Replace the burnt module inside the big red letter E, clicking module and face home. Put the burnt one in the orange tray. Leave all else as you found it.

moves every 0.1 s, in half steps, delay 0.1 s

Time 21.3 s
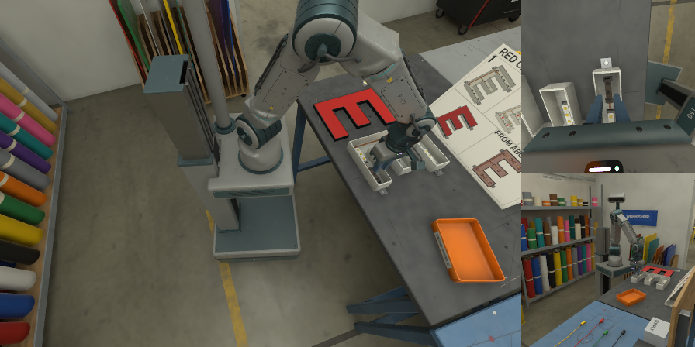C559 R584674357500600500405500468020e519556357

R498542500
R500536500
R498526500
R500520500
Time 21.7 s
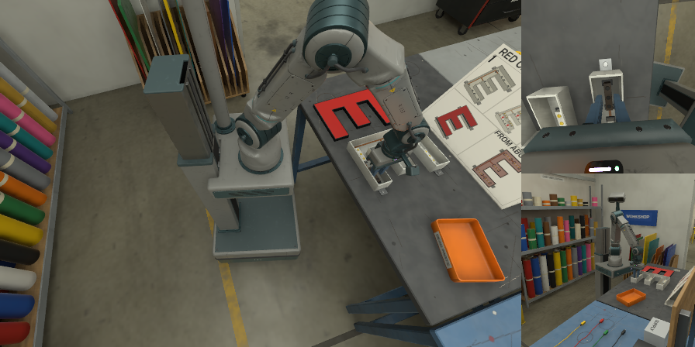C559 R584681357500600500405500468020e523558354

hold
R500504500
hold
R500500500500500500480
hold
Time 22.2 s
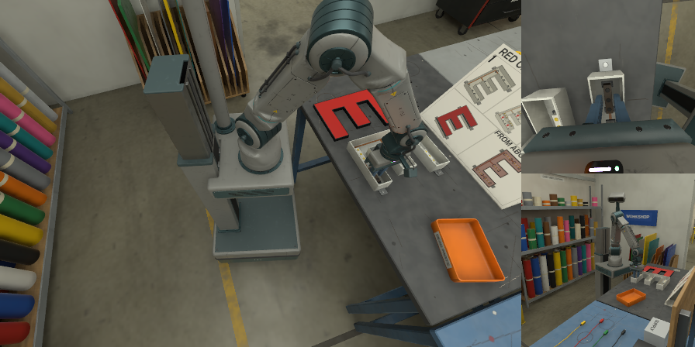C559 R584683357500600500405500468020e525559353

hold
hold
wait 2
R500478500
R502458500
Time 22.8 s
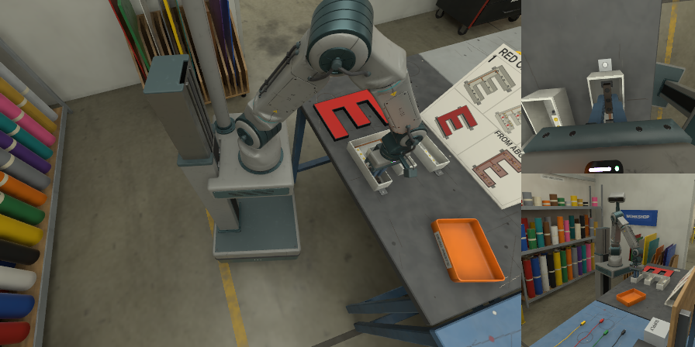C559 R583683357500600500405500468013e525559353

R500440498
R505440493500504500500
R526448468500510500500e481496493
R547460441502514500500e505512470
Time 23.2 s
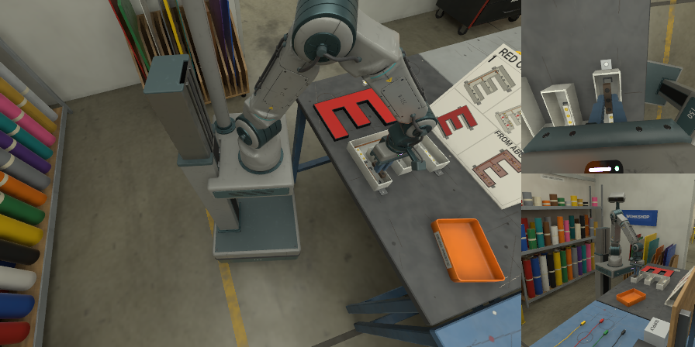C559 R585672356500600499405500469013e518556357

R564478416502516500500
R571490407500518500500
R573498405498518500500
R576500404500518500500
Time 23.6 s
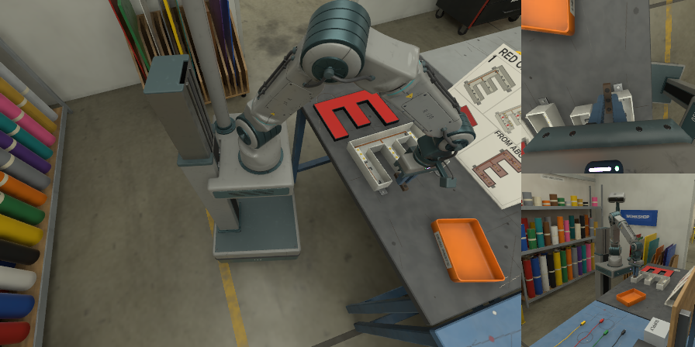C559 R597667340500600500402500481013e522560349

R574500403500516500500
R574500403500516500500
R576500404498516498500
R576500404498518498500
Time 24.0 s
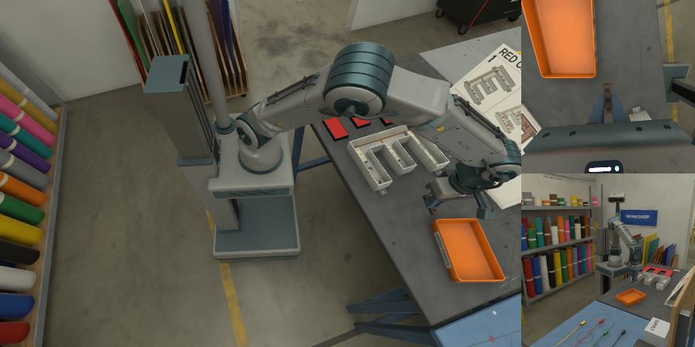C559 R612667320499600501400499492013e533570339

R573502405498518500500
R571504409498518500500
R563514420498516498500
R550520434500514498500
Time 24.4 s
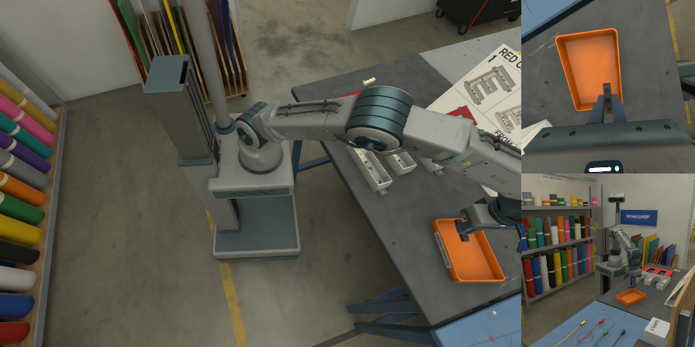C559 R626668302499600500400499504013e545585331

R532524459500510500500
R518524479500506500500
R507516493
R502506498498502498500
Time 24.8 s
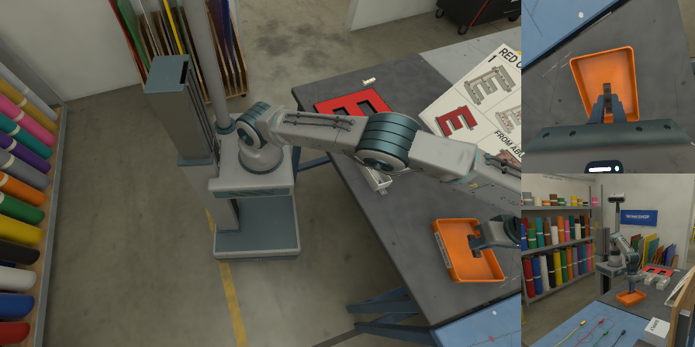C559 R632673294500600500401499510013e552597328

R500500500
hold
hold
R500518500
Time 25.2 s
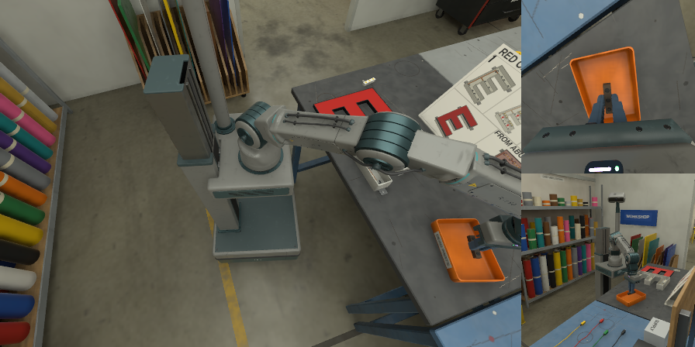C559 R632673294500600500401500511013e552597328

R500534500
R500546500
R500540500
R500530500
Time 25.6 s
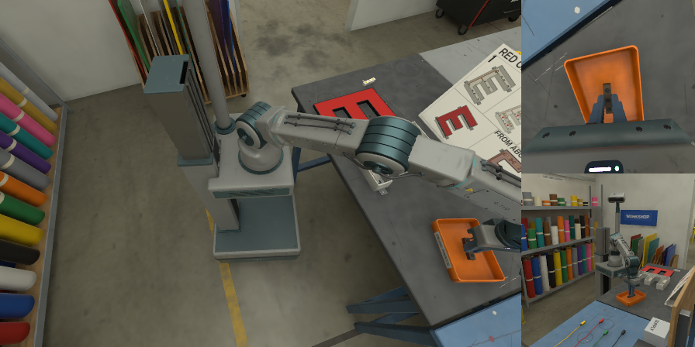C559 R632680294500600500401500511013e553599327

R500522500500500500517
R500512500
hold
hold
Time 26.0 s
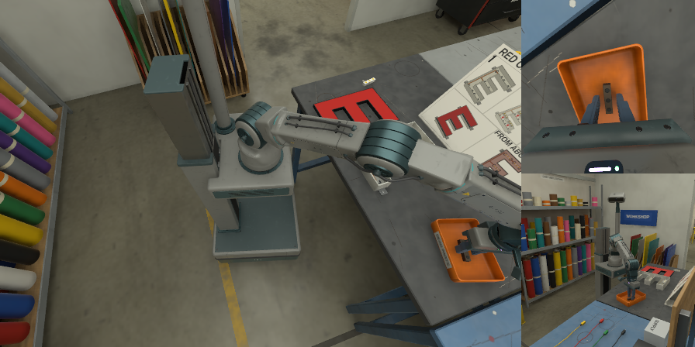C559 R632684294500600500401500511030e554601327

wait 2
R500476500
R499450504
R496428526500506500500
R491430553500514500500
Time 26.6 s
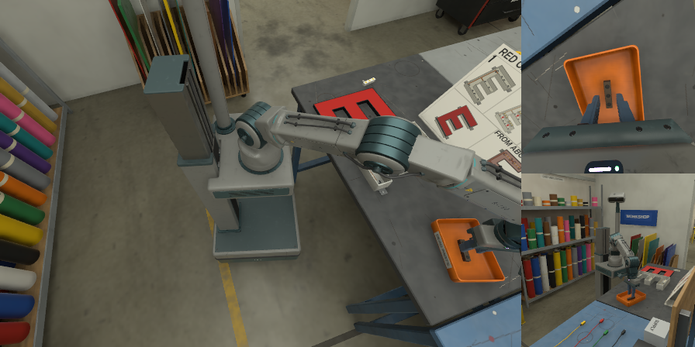C559 R632677294500600500401500511030e553599327

R487446585500518500500
R484470605500518502500
R484490617502518502500
R483498621502518500500e482448546
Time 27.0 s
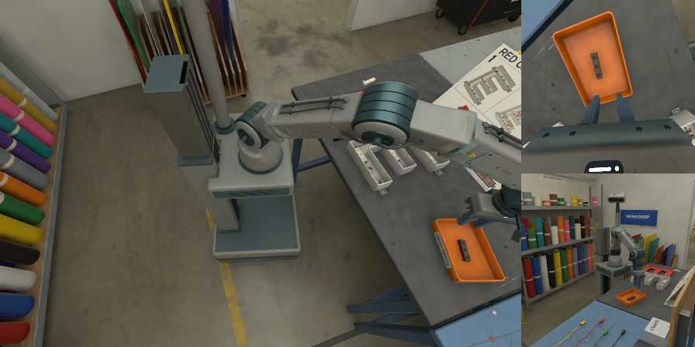C559 R629668311500600499403500523030e549586335

R481500621500518500500e482452546
R481498621500516500500
R483500621500516500500
R483500621500516500500
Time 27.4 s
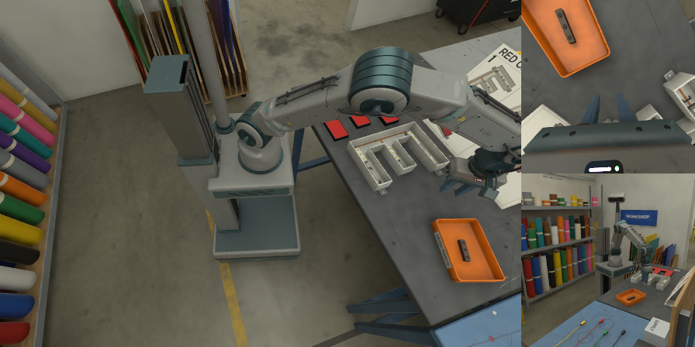C559 R626668336500600500406500535030e545576345

R481500621502516500500
R481498619502516500503
R483500619502516502500
R483500621500516502500
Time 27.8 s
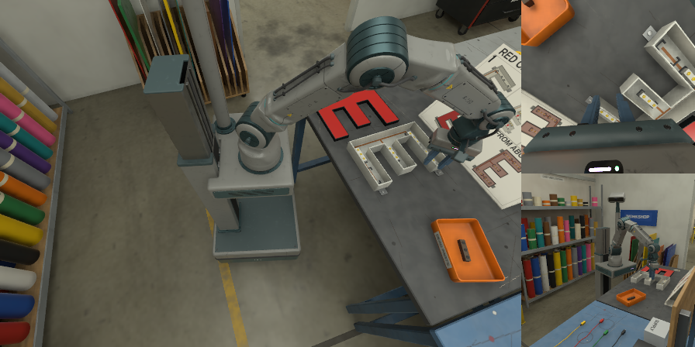C559 R622668360501600500411501545030e544570356

R483500621500516500500
R481498619500518500500
R481500619500518500500
R483500621500516500500
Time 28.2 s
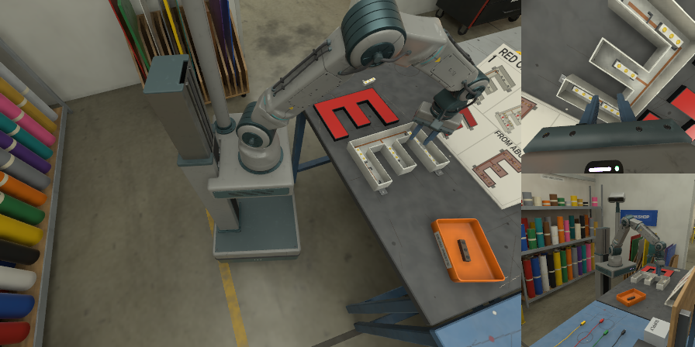C559 R619668384500600500417500556033e543567367

R483500621502516500500
R481500619502516500500
R483500619500516500500
R483500621500516500500
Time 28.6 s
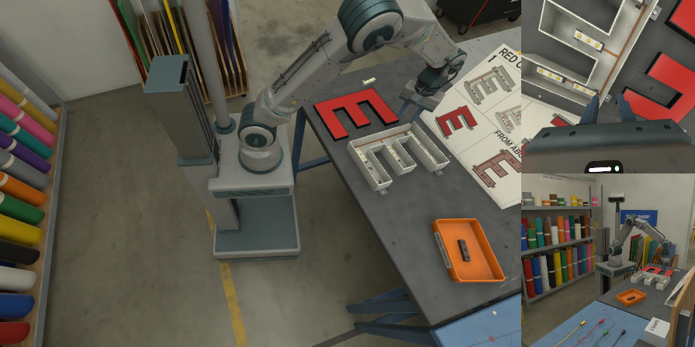C559 R616668408500600500424500565033e544566378

R483500621500516500500
R481500619502516500500
R481498619502516500500
R481500619500516500500
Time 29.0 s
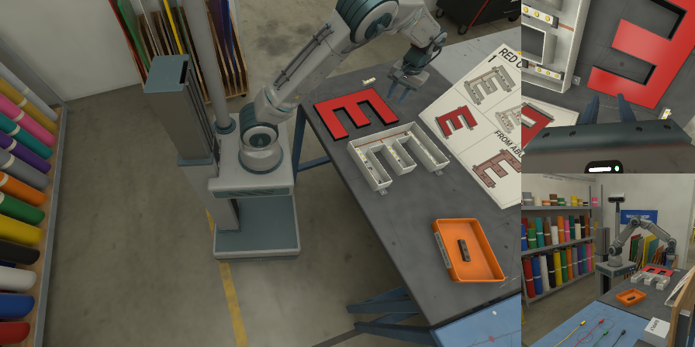C559 R612668432500600500431500573033e545568390

R483500619500516500500
R483502619500518500500
R483504619502518500500
R482508615500518500500
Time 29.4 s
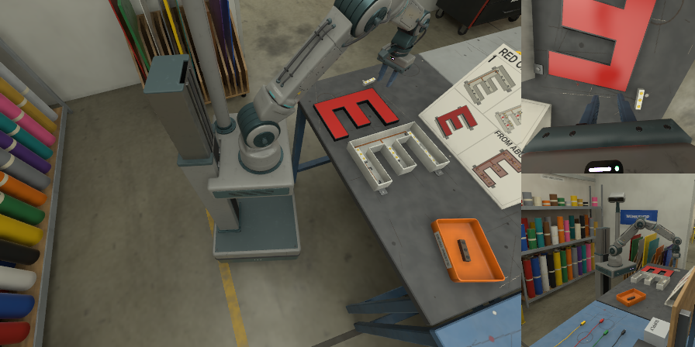C559 R609668456500600500441500581033e547572403

R485516597500516500500
R489526575500514500500
R494532546502510500500
R498528522
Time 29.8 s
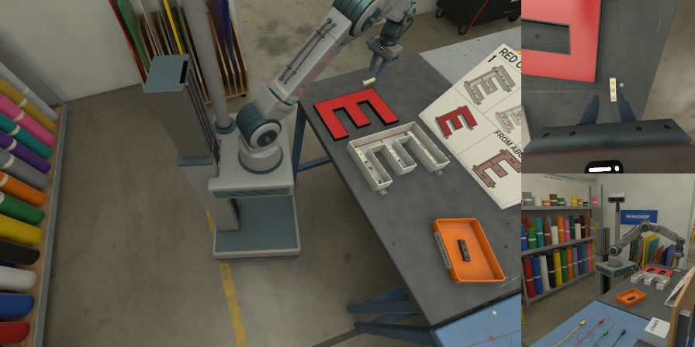C559 R606672474500600499450500586033e549579415

R499516506500502498500
Re505502497
hold
hold
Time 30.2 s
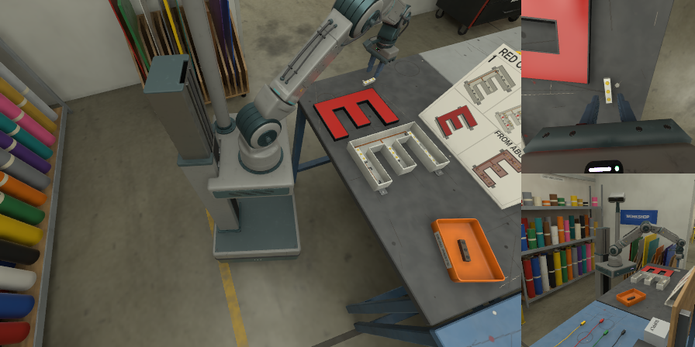C559 R606675476500600500451500587033e550581418

hold
R500500500
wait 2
R500516500500500500497
R498532500
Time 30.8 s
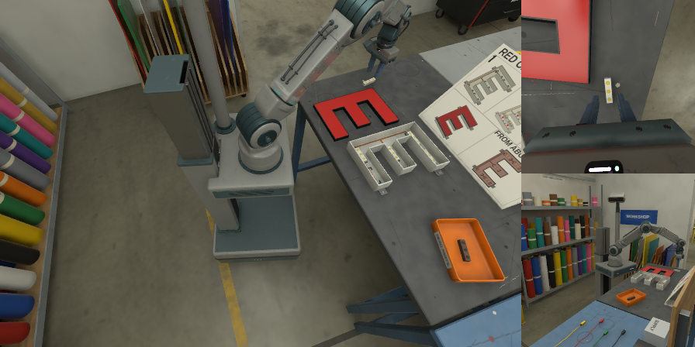C559 R606675476500600500451500587033e550581417

R498540500500500500497
R498534500
R498526500
R500520500
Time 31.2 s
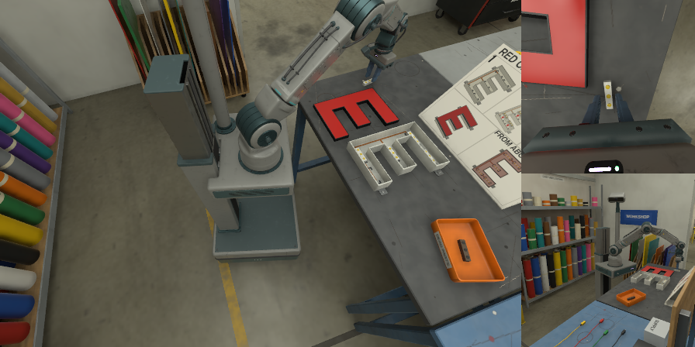C559 R606682476500600500451500587027e552584418

R500510500
hold
hold
R500500500500500500473
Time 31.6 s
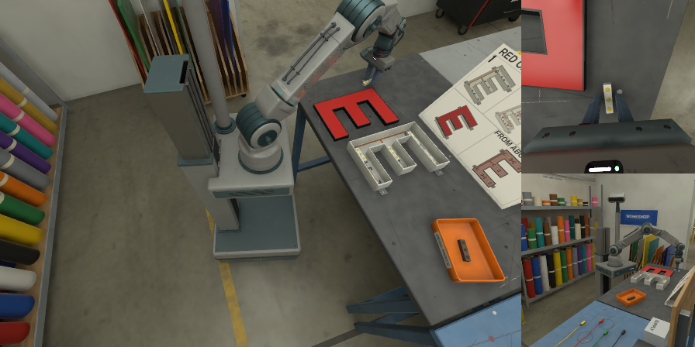C559 R606684476500600500451500587027e553585419

hold
hold
hold
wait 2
R500476500500498500500
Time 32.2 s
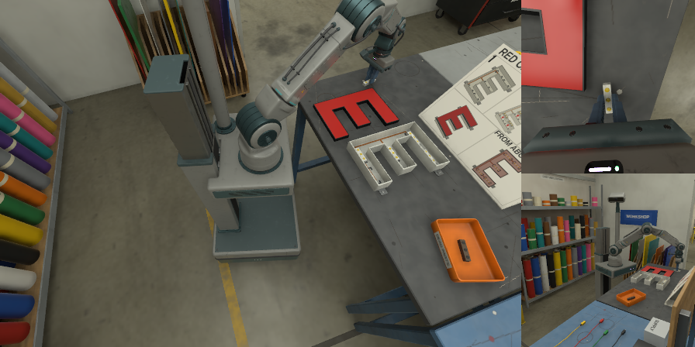C559 R606684476500600500451501587013e553585419

R499450496500494500500
R496422477502480500500
R490416452500468500500
R486434420500460500500
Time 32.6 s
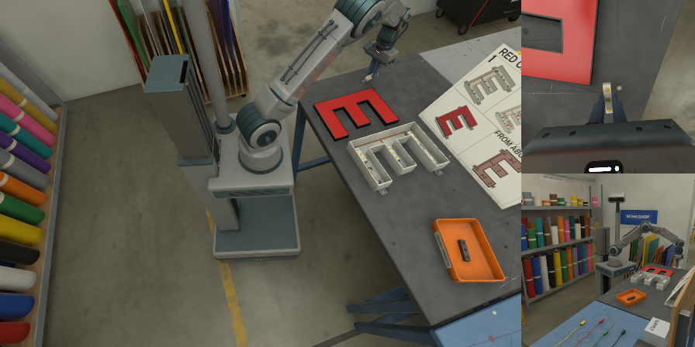C559 R605674473501600500443500582013e550580416

R481462399500460502500
R480486385500462502500
R478494382500464502500
R476498382500466500500
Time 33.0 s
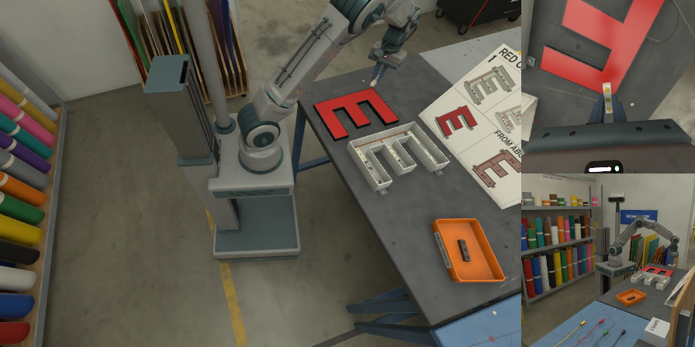C559 R602667453500600500423500564013e544569402

R478500382498466500500
R478500380498466500500
R478500382498466500500
R478500382500466500500
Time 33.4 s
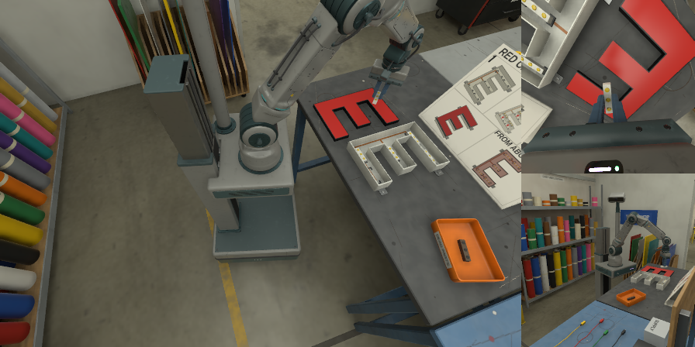C559 R597667429500600500410500544013e537561388

R478500380500466502500
R478500380500466502500
R480500383500466500500
R478500382498466500500
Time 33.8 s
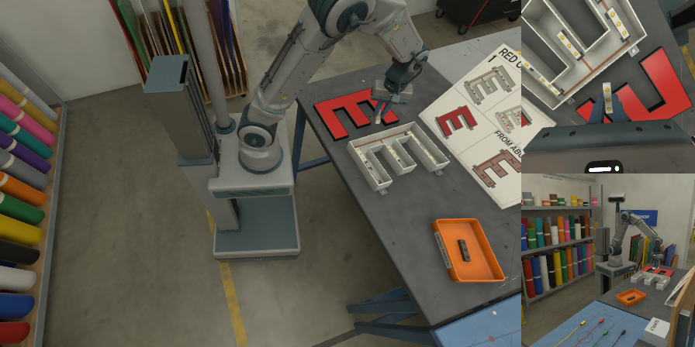C559 R593667406500600500402500522013e528556378

R478500382498464500500
R478500382500464502500
R478500382500466500500
R480502383500464500500
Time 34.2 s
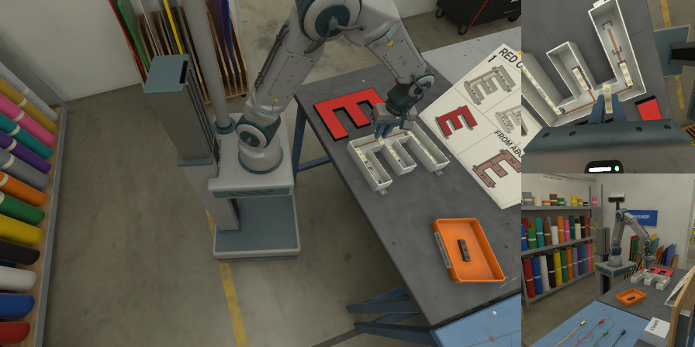C559 R588667382500600501400500498013e521554370

R479508387498462500500
R483520402498464500500e493506458
R487536423500470500500
R492550456500482500500
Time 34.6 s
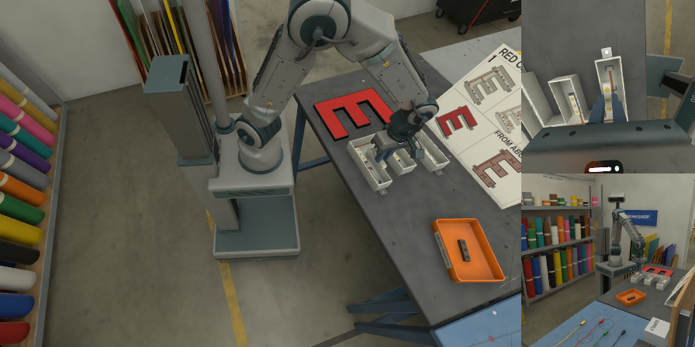C559 R584669361500600500404500473013e517553363

R497558483
R500550500498498500500
R502536502
R500518502
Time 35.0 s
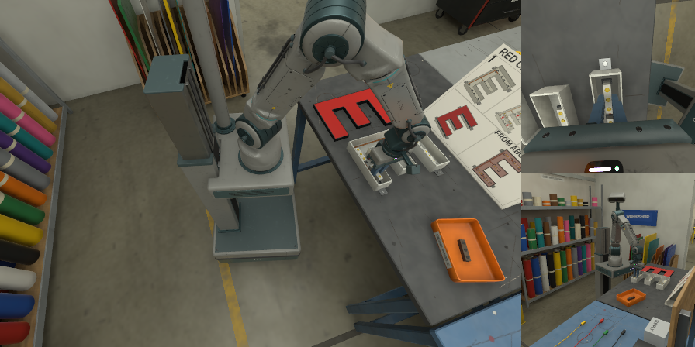C559 R583680357500600500405500468013e522557357

hold
R500500500
hold
hold
R500506500
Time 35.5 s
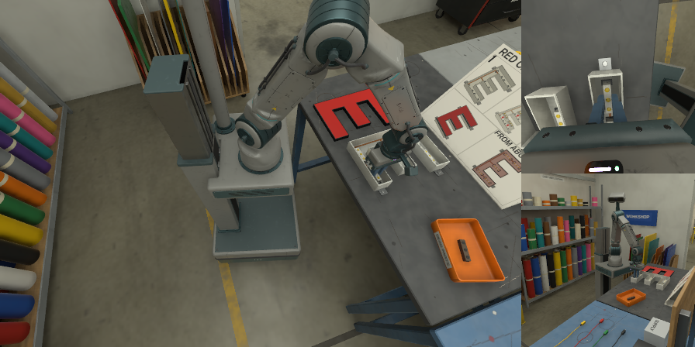C559 R583681357500600500405500468013e523558356

R500514500
R500518500
R500518500
R500518500
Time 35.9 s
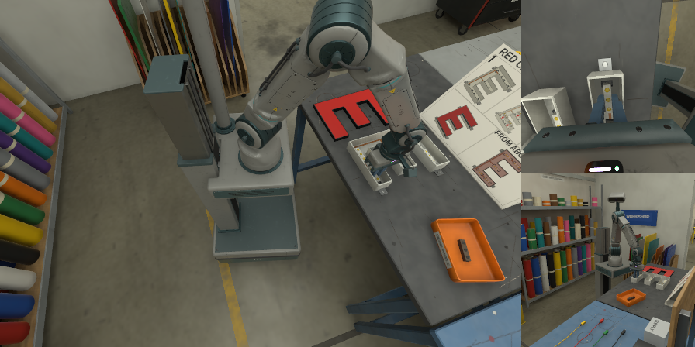C559 R583683357500600500405500468013e525558356

R500522500
R500524500
hold
hold
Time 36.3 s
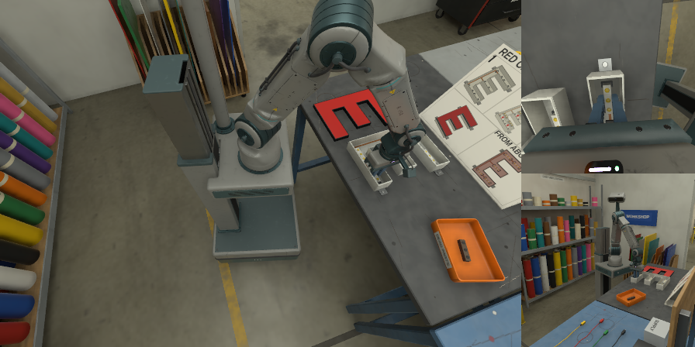C559 R583684357500600499405500468013e526559356

R500512500
R500506500
R500500500
R500496500
hold
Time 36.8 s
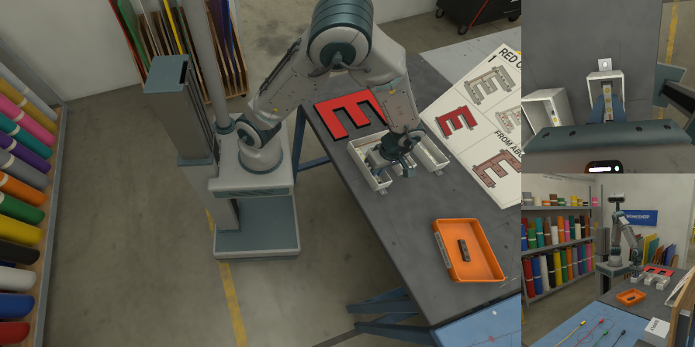C559 R583684357500600500405500468013e525559356

hold
R500498500502500500510
R500498500502500500506
hold
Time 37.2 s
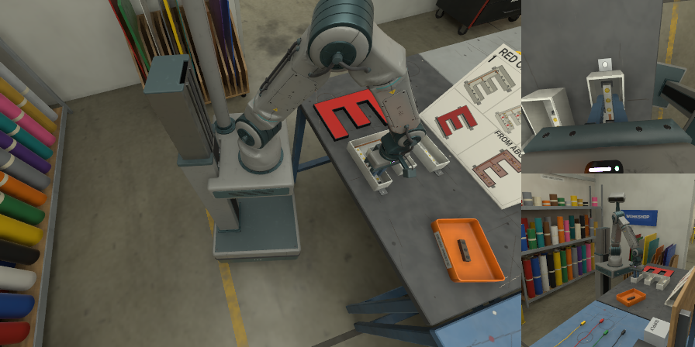C559 R584683357501600500405501468020e525559356

hold
hold
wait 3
R500480500
R500458502500500500505
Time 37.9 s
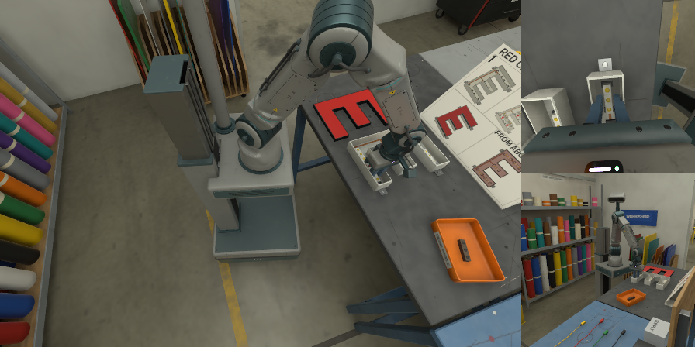C559 R583684357500600500405500468019e525559355

R499438508
R498438522500500500510
R499450555
R497466587500500502510
